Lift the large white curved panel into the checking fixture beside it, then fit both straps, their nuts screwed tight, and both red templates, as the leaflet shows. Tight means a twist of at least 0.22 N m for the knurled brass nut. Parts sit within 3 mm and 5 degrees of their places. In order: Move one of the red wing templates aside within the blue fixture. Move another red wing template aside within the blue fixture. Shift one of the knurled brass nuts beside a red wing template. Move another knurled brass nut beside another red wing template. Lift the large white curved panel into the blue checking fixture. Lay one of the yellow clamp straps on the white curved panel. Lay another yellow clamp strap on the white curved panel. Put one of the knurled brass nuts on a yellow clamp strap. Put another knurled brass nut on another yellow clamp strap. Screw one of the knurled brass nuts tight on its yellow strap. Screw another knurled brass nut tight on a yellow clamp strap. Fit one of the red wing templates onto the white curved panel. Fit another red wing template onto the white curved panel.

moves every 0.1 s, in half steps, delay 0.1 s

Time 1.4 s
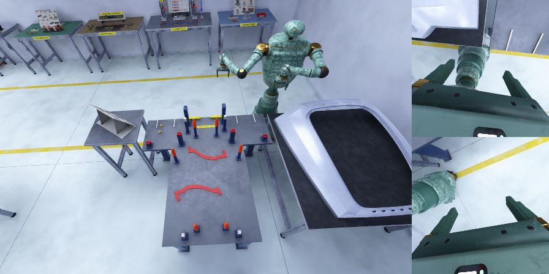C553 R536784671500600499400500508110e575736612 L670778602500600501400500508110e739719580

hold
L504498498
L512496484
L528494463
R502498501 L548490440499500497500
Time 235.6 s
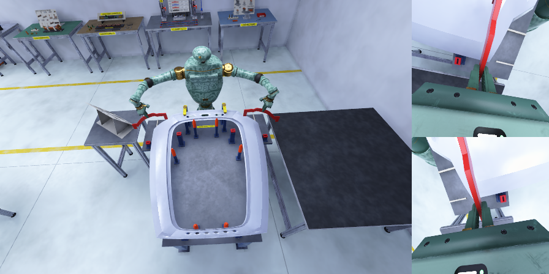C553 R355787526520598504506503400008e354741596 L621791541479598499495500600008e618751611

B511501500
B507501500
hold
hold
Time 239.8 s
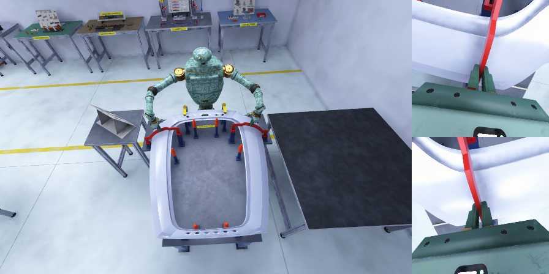C553 R382811505520598499504499400008e364752577 L592810515479598498495501600008e607763588

hold
R502498497500498500500 L503502499503502499500
R501494494 L502494497504502500500
R502494489500498500500 L501494491
R502494489 L500494488
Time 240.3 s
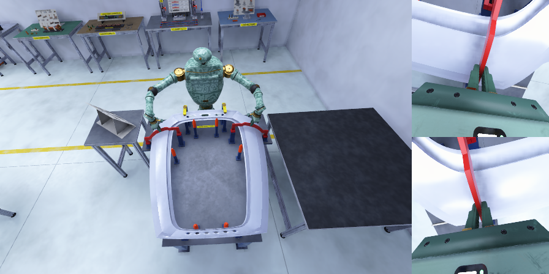C553 R383811504520598500505499400008e365752576 L592810515479598500496499600008e606763587

R500498493 L501498494
R499500497 L501500498
R497502501 L502500501
R496500502 L503500502
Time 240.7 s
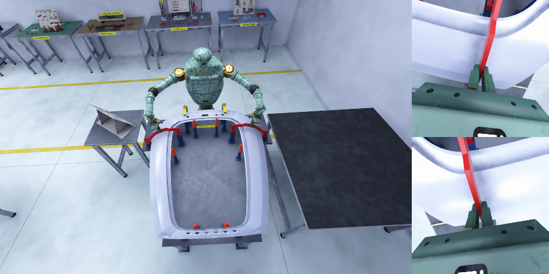C553 R383811502520598500505499400008e366752574 L593810513479598500496499600008e605763585

R497500505 L501498503
R500502504 L498500503
R504502505 L495500504
R505502503
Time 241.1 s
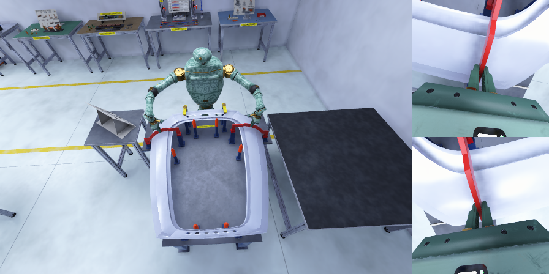C553 R382811502521598500505498400008e366752575 L593810513479598500496499600008e605763585

R502504501
R498504499 L503498499
R496504500 L504498498
L505500499
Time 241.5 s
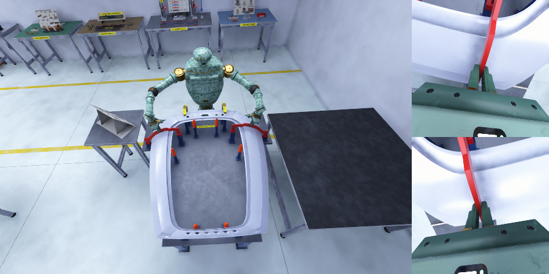C553 R383811502520598500505499400008e366752575 L592810513479598500496499600008e605763585

R497506498 L501498498
R500506500 L497498501
R502506501 L495498501
R503508502 L495500501
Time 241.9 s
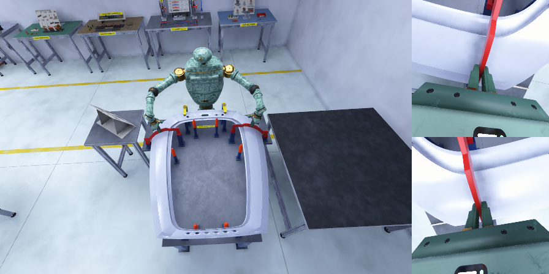C553 R383811502520598500505499400008e367753574 L593811513478598500496499600008e605763585

R501510503 L497500501
R499512502 L502502501
R499514502 L503504499
R500518500 L501504498
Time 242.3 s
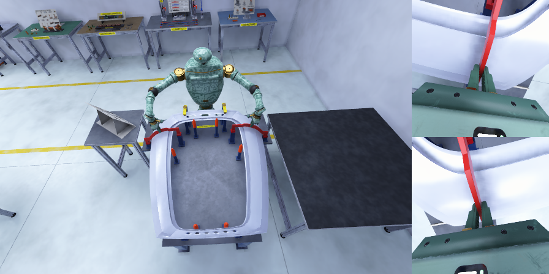C553 R383811502520598500505499400008e366753575 L592812513479598500496499600008e605764585

hold
L500500500
hold
hold
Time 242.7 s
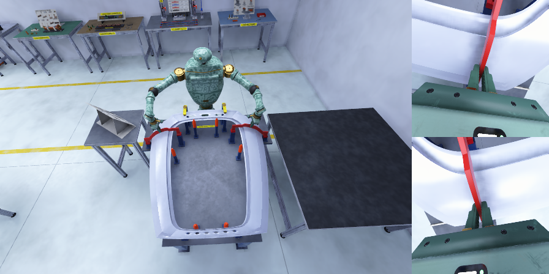C553 R383811502521598500505499400008e366753575 L592812513478598500496499600008e605764585

L500504500
L499508502
L499512502
L500510500
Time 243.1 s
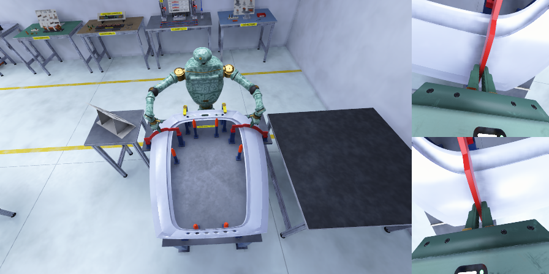C553 R383811502521598500505499400008e366753575 L592813513478598499496500600008e605765586

L500508500
hold
hold
R499510502
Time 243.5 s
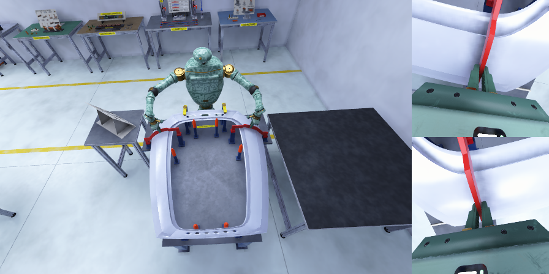C553 R383811502521598500505499400008e366753575 L592815513479598499496500600008e605765586

R499500502
R500490500
R500482500e499486497
R502476501 L501504503500500500500
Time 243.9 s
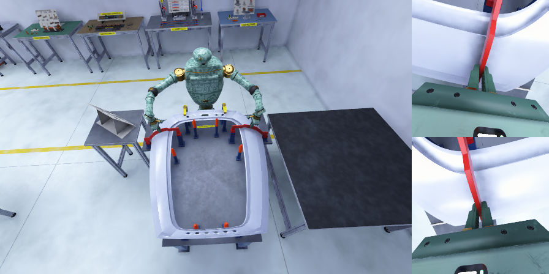C553 R382811502520598500505499400008e366752575 L592815513479598500496499600008e605765586

R501478503
R499488509
R501498514
R505508512
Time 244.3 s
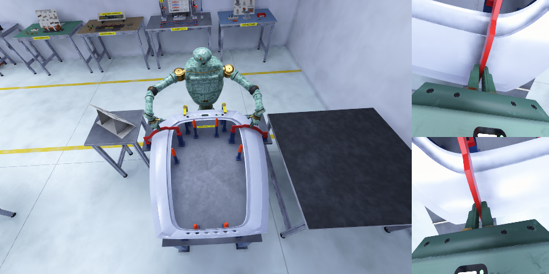C553 R383808503520598500505499400008e365750575 L592815513479598500496500600008e605765586

R507512504
R506514501
R502512501
R502508501
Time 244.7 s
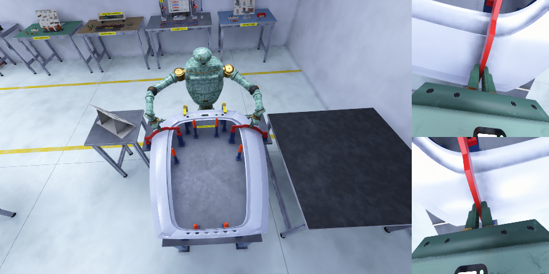C553 R383811504520598500505499400008e364751577 L592815513479598500496499600008e605765586

R502504501
hold
hold
R501498498
R502494497502502501500
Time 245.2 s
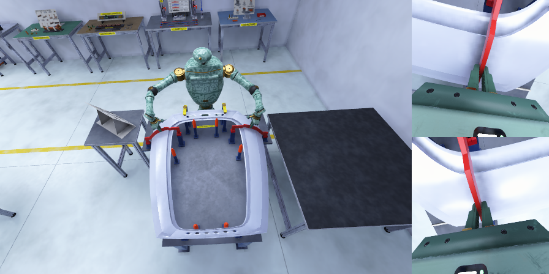C553 R383811504521598500505499400008e365752577 L592815513479598499496500600008e605765586

R502494492
R502496489
R500498493
R500500496
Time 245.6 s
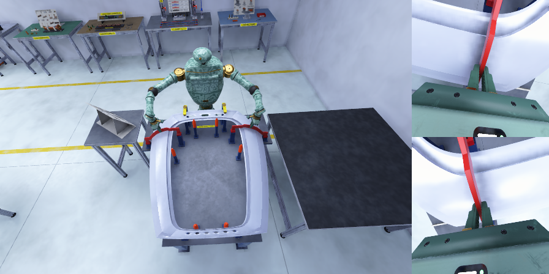C553 R384811502520598501505500400008e366752575 L592815513479598500496500600008e605765586

R498500499
R497500501
R498500503
R502500504
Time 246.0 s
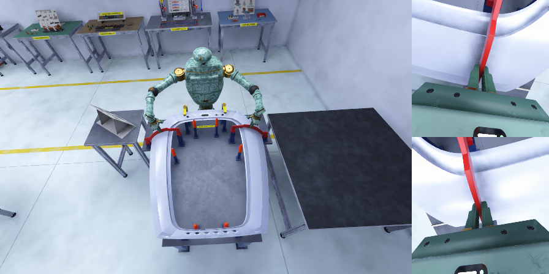C553 R383811502521598501504500400008e366752574 L592815513479598499496500600008e605765586

R505500503
R506500501
R504502500
R500502500
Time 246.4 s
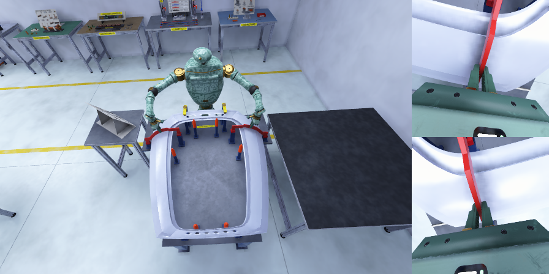C553 R384811503520598500504499400008e366752575 L592815513479598499496500600008e605765586

R498502499
R497504498
hold
R503504499
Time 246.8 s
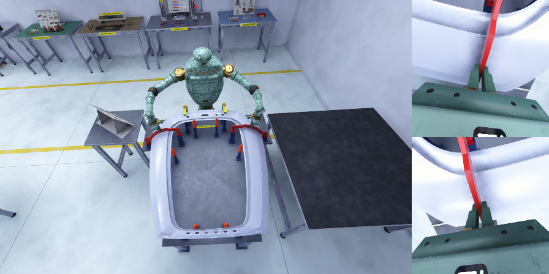C553 R383811502521598501505500400008e366752574 L592815513479598499496500600008e605765586

R506504501
R508504502
R506506501
R502510501
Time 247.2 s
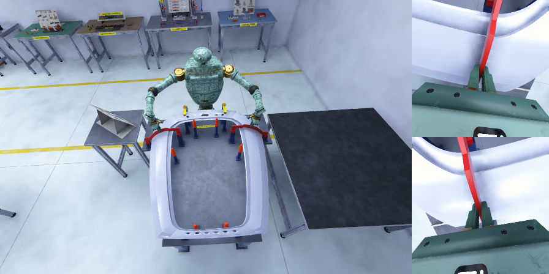C553 R383811502520598500504499400008e366752575 L592815513479598499496500600008e605765586

R502514501
R502516501
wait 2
R502508501
R502498501
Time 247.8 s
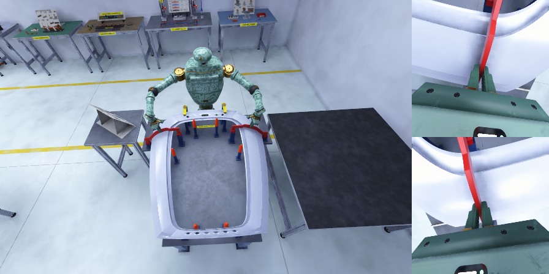C553 R383811502520598500504499400008e366752575 L592815513479598499496500600008e605765586

R503488499
R503480499
R502476501
R501480503
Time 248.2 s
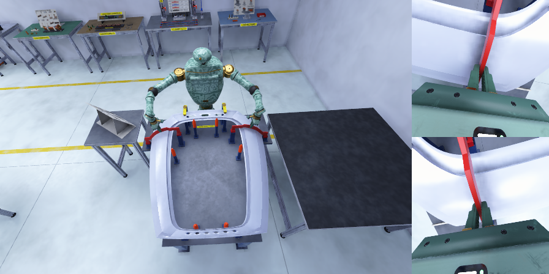C553 R384809502520598501505500400008e366752574 L592815513478598500496500600008e605765586

R500488507
R499496513
R493506512
R490512506
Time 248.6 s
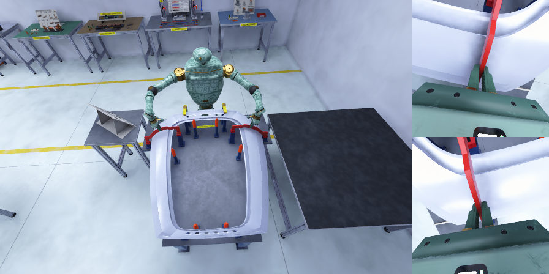C553 R383808504520598501505500400008e365751576 L592815513478598500496500600008e605765586

R493514500
R498512499
R500508500
R502506501
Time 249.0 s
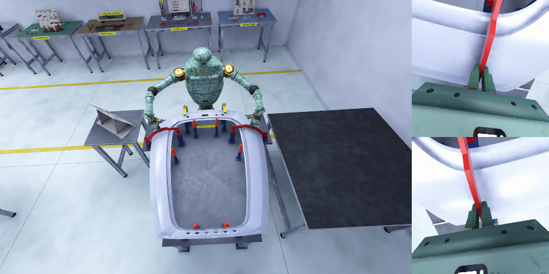C553 R382811504520598501505500400008e365752576 L592815513478598500496500600008e605765586

hold
hold
R500498500
R499494497
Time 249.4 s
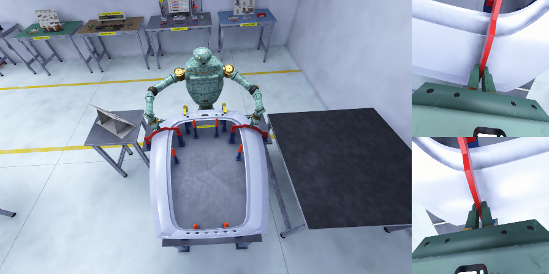C553 R382811504520598500505499400008e365752576 L592815513478598499496500600008e605765586

R502494492498500499500
R503494490
R502498492
R500500496
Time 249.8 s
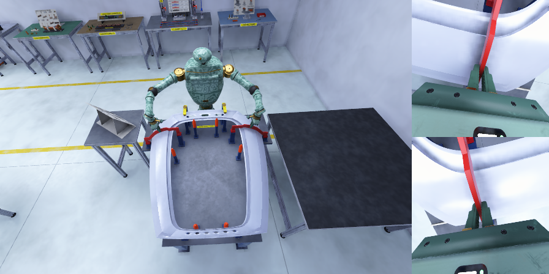C553 R382811503520598500505499400008e365752575 L592815513478598500496500600008e605765586

R498502499
R495500501
R496502502
R498502503
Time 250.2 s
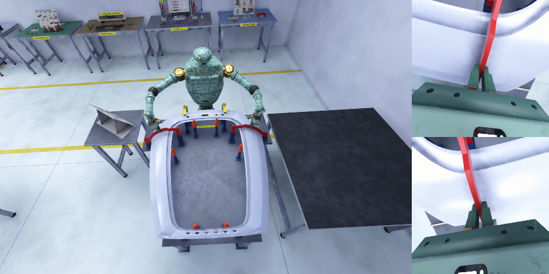C553 R382811502521598500504499400008e366752575 L592815513478598499496500600008e605765586

R502504504
hold
R500502500
R497502498
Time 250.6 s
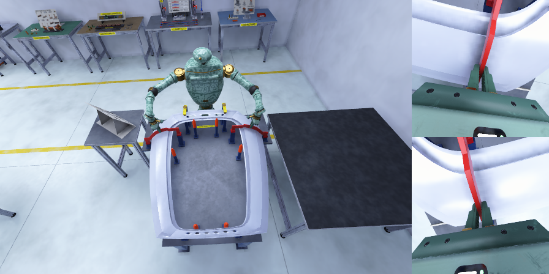C553 R383811503520598500505499400008e366752575 L592815513478598499496500600008e605765586

R494502499
R494504499
hold
R497504501
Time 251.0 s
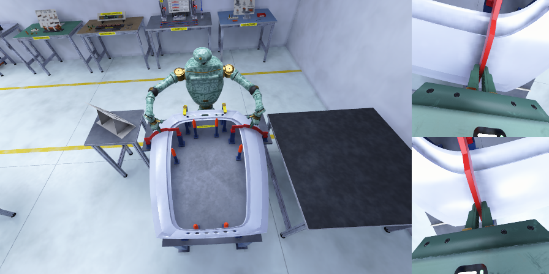C553 R383811502520598500504499400008e366752575 L592815513478598499496500600008e605765586

R499504502
R501506503
R499508502
R497510501
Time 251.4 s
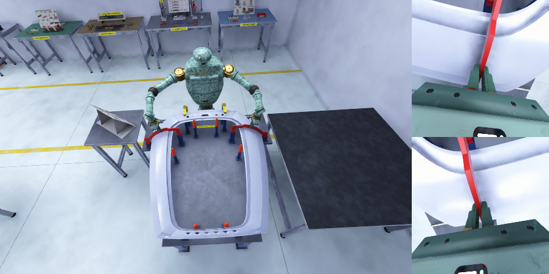C553 R383811502521598500504499400008e366752575 L592815513478598499496500600008e605765586

R496512500
R496516500
hold
hold
R495506501
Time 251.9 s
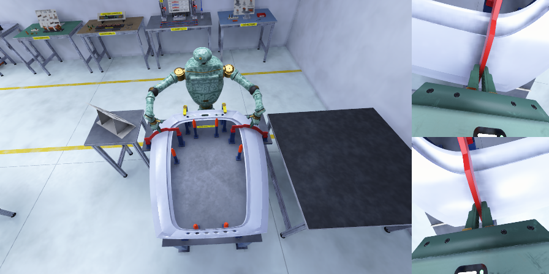C553 R383811502521598500504499400008e366753575 L592815513478598499496500600008e605765586

R495498501
R496488500
R496480500
R500476500
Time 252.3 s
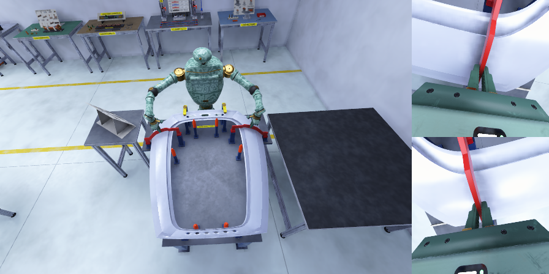C553 R382811502521598500504499400008e366752575 L592815513478598500496500600008e605765586

R502478504
R501488510
R501498514
R503508511
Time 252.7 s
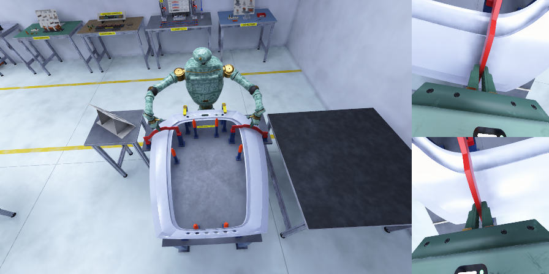C553 R382807503520598500505499400008e365751576 L592815513478598500496500600008e605765586

R507514504e499500502
R506514501e501500498
R504510500e501502498
R502508501e501504498
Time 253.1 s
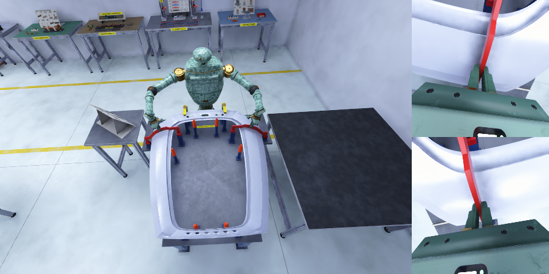C553 R383810504520598500505499400008e364751577 L592815513478598500496500600008e605765586

R500506500e501502498
hold
hold
R500498500
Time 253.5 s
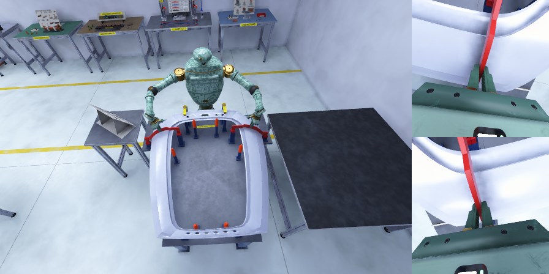C553 R383811504520598500505499400008e364751577 L592815513478598499496500600008e605765586

R501494498500498500500
R500494496
R502494492500500500500
R501498494
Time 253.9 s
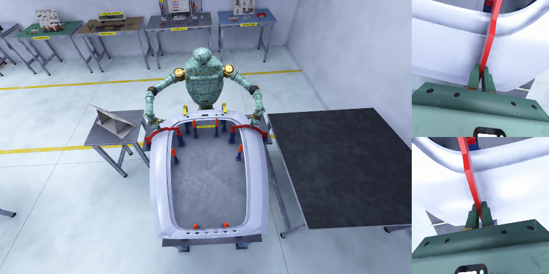C553 R383811504520598500505499400008e365751576 L592815513478598500496500600008e605765586

R499500497
R498502499
R497498501
R501498503
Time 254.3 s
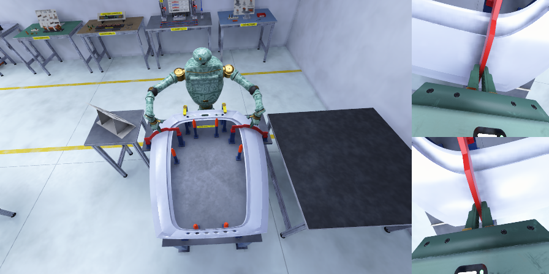C553 R383812503520598500505499400008e366752575 L592815513478598500496500600008e605765586

R502498504
R505500503
R505498503
R502498501
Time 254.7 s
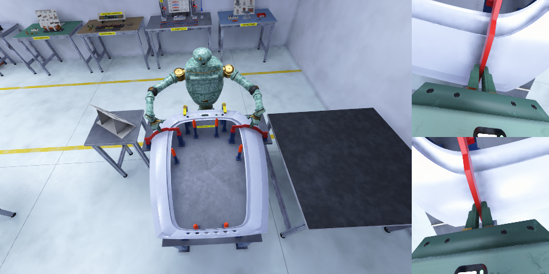C553 R383812503520598500505499400008e365752575 L592815513478598500496500600008e605765586

R498498499
R497498498
R496498500
R498498499
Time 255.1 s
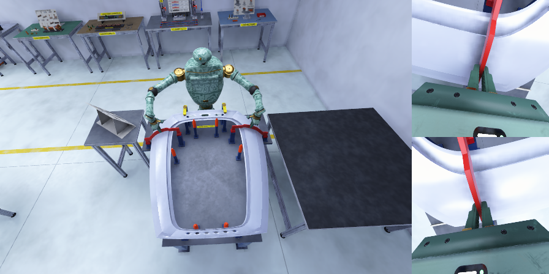C553 R383812503521598500505499400008e366752575 L592815513478598500496500600008e605765586

R500498500
R503498502
hold
R502500501
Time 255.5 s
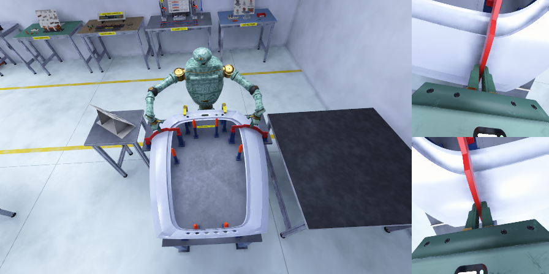C553 R383812503520598500505499400008e366752575 L592815513478598500496500600008e605765586

R497502501
R499504502
R500504500
hold
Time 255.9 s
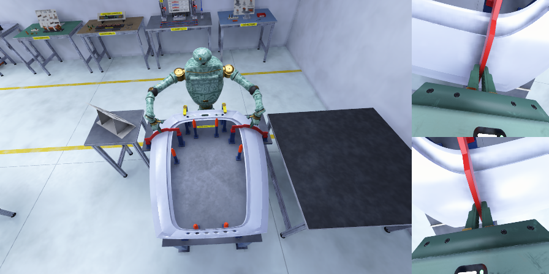C553 R383814503520598500505499400008e366753575 L592815513478598500496500600008e605765586

R500498500
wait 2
R499502502
R501508503
R501510503
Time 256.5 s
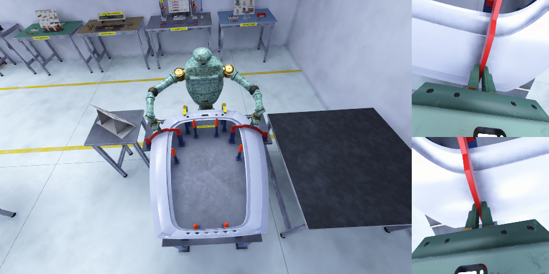C553 R383815503521598500505499400008e366753575 L592815513478598500496500600008e605765586

R500508500
R500504500500498500500
R500502500
hold
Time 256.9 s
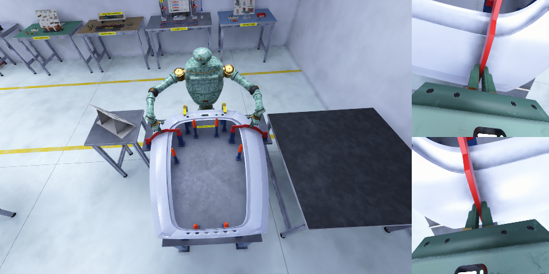C553 R383816503520598500505499400008e366754575 L592815513478598499496500600008e605765586

hold
R500506500500500500525 L499506502500500500525
hold
L500502500
R501498503
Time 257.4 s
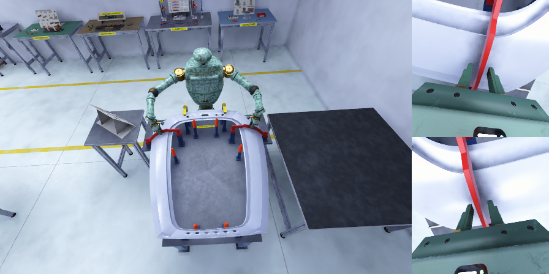C553 R383817503520598501505499400033e366754575 L592816513479598499496500600033e605766586

R501484503 L499484502
R499462502 L500462500
R499444502 L502444501
R498440503 L502440504
